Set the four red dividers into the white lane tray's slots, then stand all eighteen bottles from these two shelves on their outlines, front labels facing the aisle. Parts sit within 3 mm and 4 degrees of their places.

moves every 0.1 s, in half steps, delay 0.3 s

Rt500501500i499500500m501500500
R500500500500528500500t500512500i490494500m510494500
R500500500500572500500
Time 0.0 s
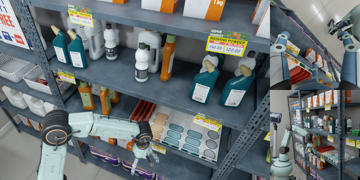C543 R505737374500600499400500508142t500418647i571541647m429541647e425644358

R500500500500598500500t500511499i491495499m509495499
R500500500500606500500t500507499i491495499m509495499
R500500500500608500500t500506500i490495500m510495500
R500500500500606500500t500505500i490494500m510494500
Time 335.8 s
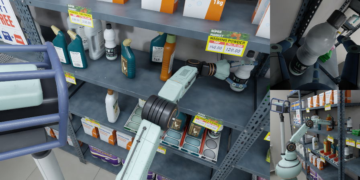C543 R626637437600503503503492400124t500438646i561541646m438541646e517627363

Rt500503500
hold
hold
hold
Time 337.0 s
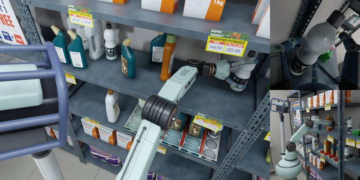C543 R626637437600503503503492400123t500448646i568539647m432539647e517627363

hold
hold
hold
hold
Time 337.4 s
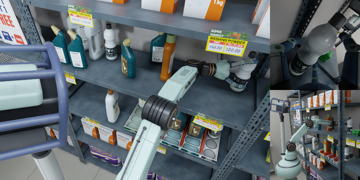C543 R626637437600503503503492400123t500448646i568539647m432539647e517627363

hold
hold
hold
hold
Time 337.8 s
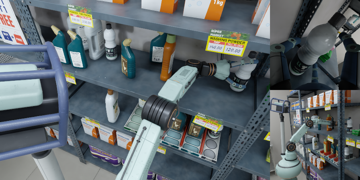C543 R626637437600503503503492400123t500448646i568539647m432539647e517627363

hold
hold
hold
hold
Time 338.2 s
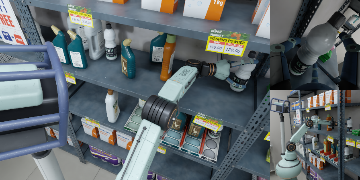C543 R626637437600503503503492400123t500448646i568539647m432539647e517627363

hold
hold
hold
hold
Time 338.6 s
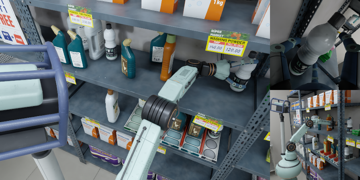C543 R626637437600503503503492400123t500448646i568539647m432539647e517627363

hold
hold
hold
hold
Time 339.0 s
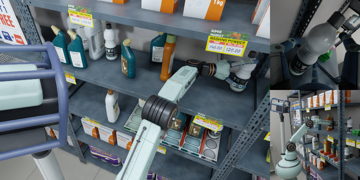C543 R626637437600503503503492400123t500448646i568539647m432539647e517627363

hold
hold
hold
hold
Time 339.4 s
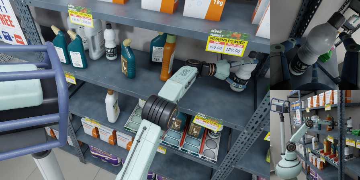C543 R626637437600503503503492400123t500448646i568539647m432539647e517627363

hold
hold
R500502496506504497500
R503504490511508495500
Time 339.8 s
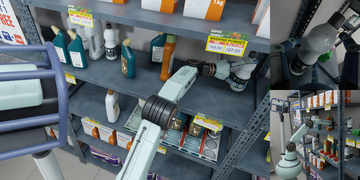C543 R626637437600503503503492400123t500448646i568539647m432539647e517627363

R505504490511510495500
R505504492509508495500
R502502496504504496500
R500500498
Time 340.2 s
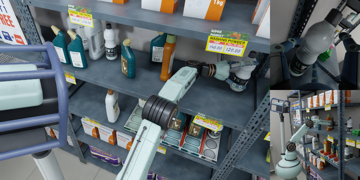C543 R627638435600501499499497400123t500448646i568539647m432539647e517628363

hold
hold
Rt500487500i495497500m505497500
Ri494497500
Rt500489500i494497500m506497500
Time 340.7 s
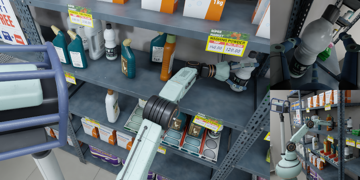C543 R627638434600499496496500400123t500448646i568539647m432539647e518630364

Ri493496500m506496500
Rm506496500
hold
hold
